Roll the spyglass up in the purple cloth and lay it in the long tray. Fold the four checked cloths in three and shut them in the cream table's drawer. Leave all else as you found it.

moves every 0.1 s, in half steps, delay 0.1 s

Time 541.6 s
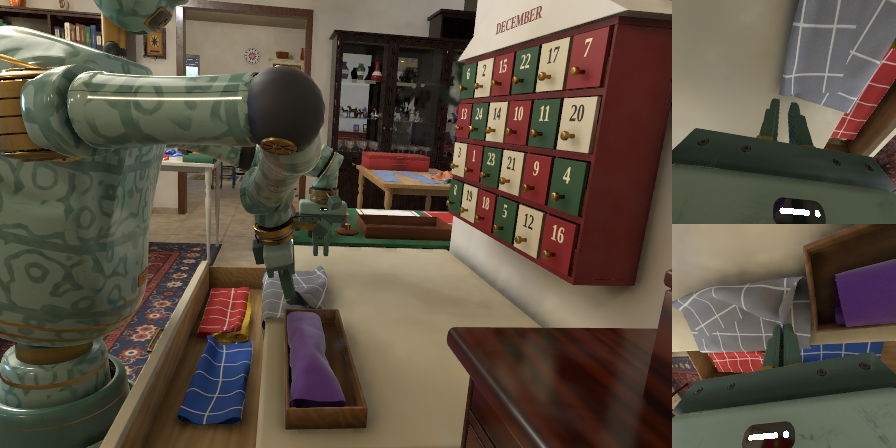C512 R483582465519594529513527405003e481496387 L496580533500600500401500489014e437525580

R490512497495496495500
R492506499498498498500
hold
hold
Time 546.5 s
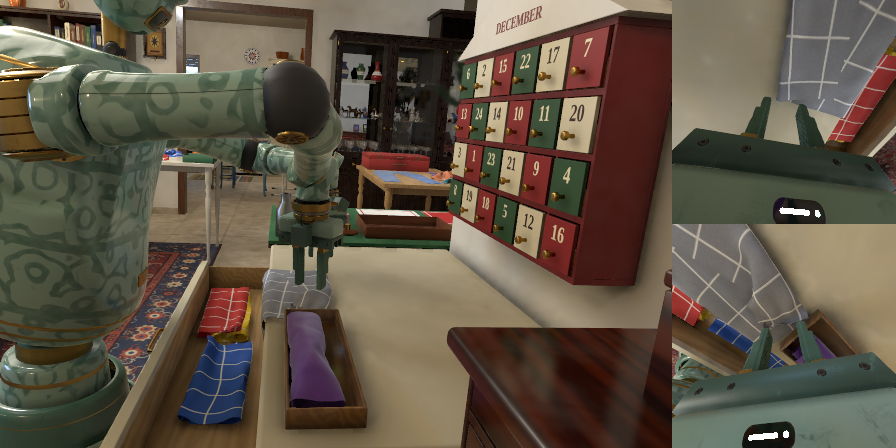C512 R493576466502600504591500459036e482494396 L496580530500600500401500489036e439525579

R504506499498472500500 L496502498
R504506499496470499500 L497502496
R506506499496470499500 L497502496
R506508501498472500500 L499502496
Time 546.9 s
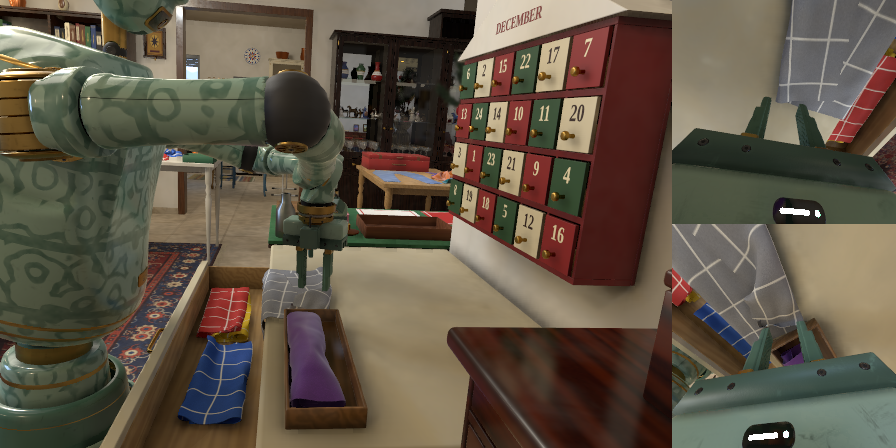C512 R495577465501600502598499480036e482496396 L496580529500600500401500489036e439526579

R504508501498472502500
R506508499498470500500 L497502496
R504508499498472500500
R504508499498474500500 L497502496
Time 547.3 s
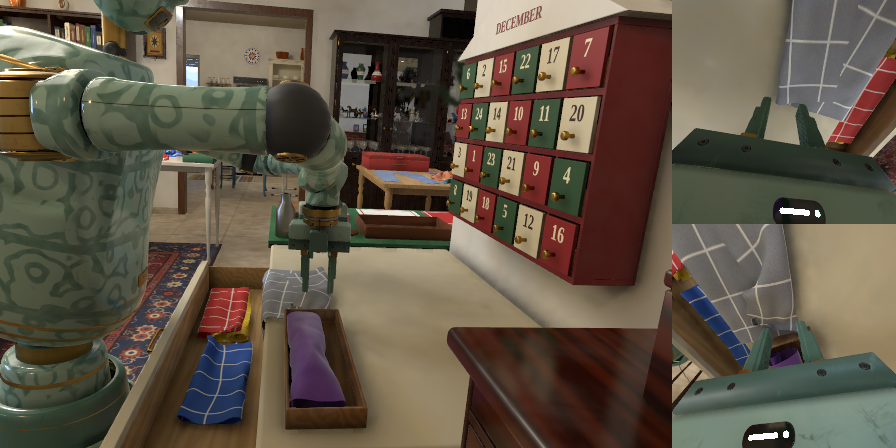C512 R497578465500600501600500501036e483499397 L496581529500600500401500489036e440526578

R502506500498480500500
R500506500498488500500
hold
R498502500500498500500
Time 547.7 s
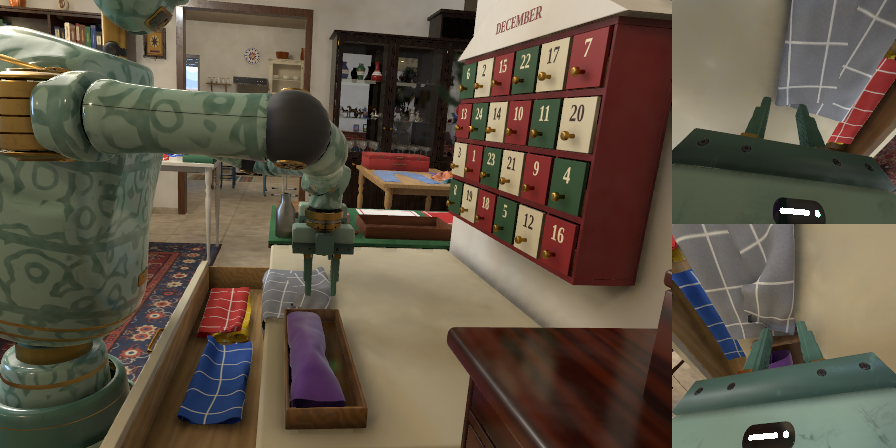C512 R498580465500600500599500511036e483501397 L496581528500600500401500489036e440526578

R496500499
hold
hold
R498506500500502500500 L498506498
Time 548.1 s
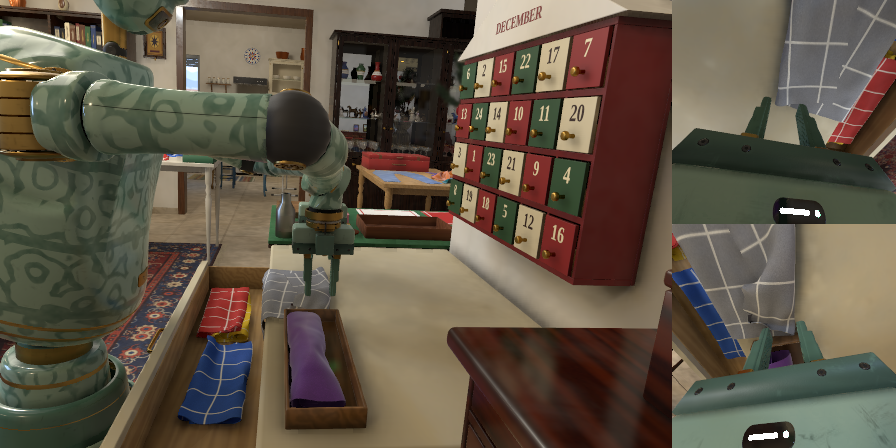C512 R498579465500600500599500511036e483501397 L496581528500600500401500489036e440526578

R498514498500506500500 L498512498
R498526498500510500500 L496522498500502500500
R500532498500514498500 L496528498500504500500
R498532500500516498500 L498530498500504500500
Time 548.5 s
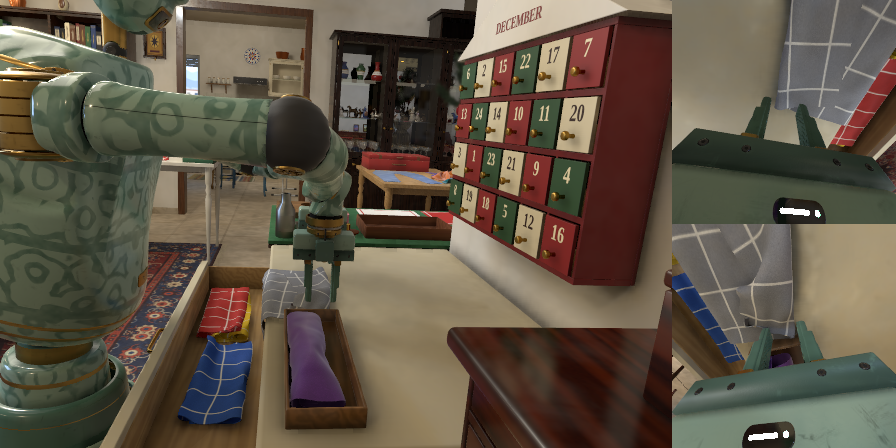C512 R498584465500600500600500505036e483504398 L496585528500600500400500490036e440528577

R498528500500514500500 L498526498500504498500
R498522500500510500500 L496522499
R496518499 L496516499
R496512499 L498512500500500500500
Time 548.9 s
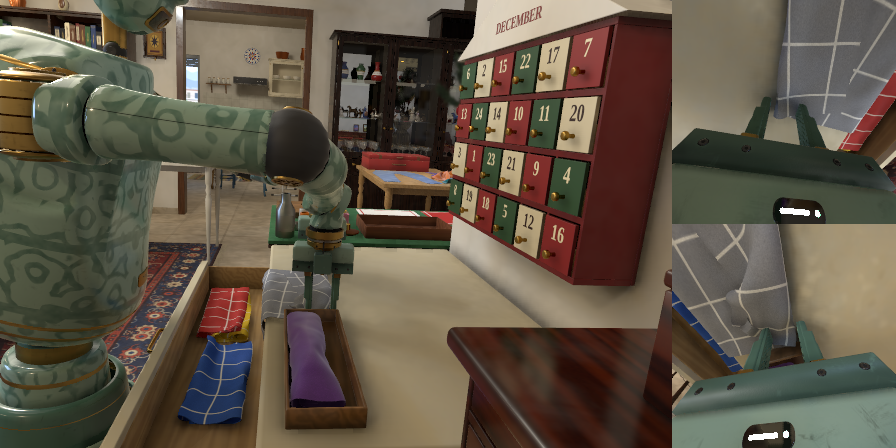C512 R498589465500600500600500497035e483507399 L496590528500600500400500492036e439531577

R496510499 L498510498
hold
hold
hold
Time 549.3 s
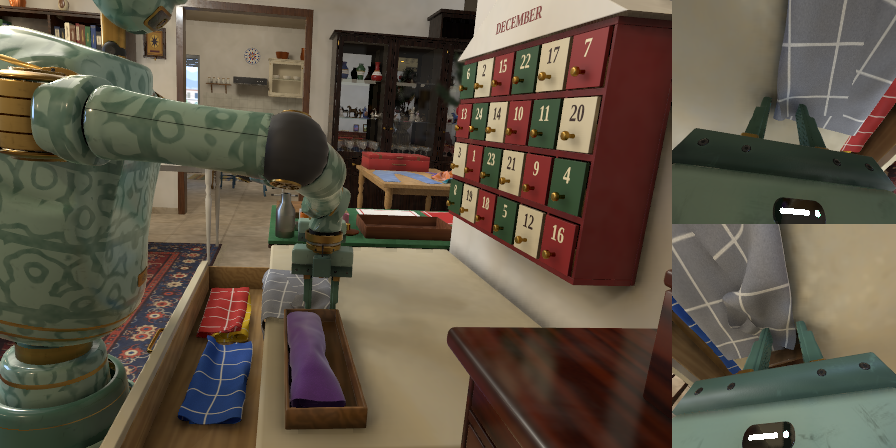C512 R498590465500600500600500497035e483507399 L496591528500600500400500492036e439531576

hold
R498506498500500500485 L496504499500500500484
hold
R498506498500500498493
hold
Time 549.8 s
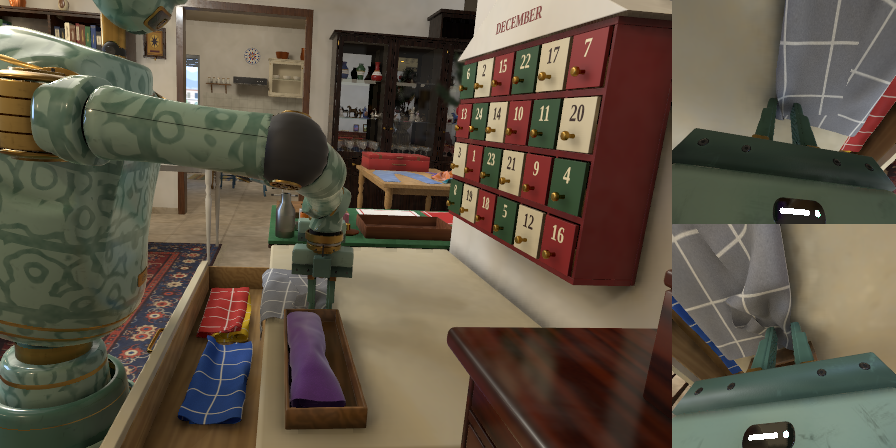C512 R498590465499600500600501497019e483507399 L496591528500600500400500492021e439531576

hold
hold
hold
hold
